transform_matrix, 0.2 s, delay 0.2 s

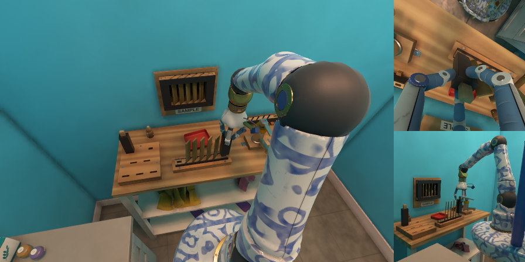R 450 -72 159, -1 4 -100, 3 100 4, 22, tips 0 -15 145, 18 10 146, -19 11 146. Base. Camera 18 137 708, 66 -12 -74, -18 -98 0
matrix: -0.999 0.031 -0.006 0.450 0.031 0.999 0.037 -0.072 0.007 0.037 -0.999 0.159; gripper: 0.022; thumb: 0.000 -0.015 0.145; index: 0.018 0.010 0.146; middle: -0.019 0.011 0.146
base: 0.000 0.000 0.000

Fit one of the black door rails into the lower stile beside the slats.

matrix: -0.999 0.031 -0.005 0.451 0.031 0.999 0.037 -0.072 0.007 0.037 -0.999 0.147; gripper: 0.008; thumb: 0.000 -0.013 0.144; index: 0.006 0.008 0.142; middle: -0.008 0.008 0.142
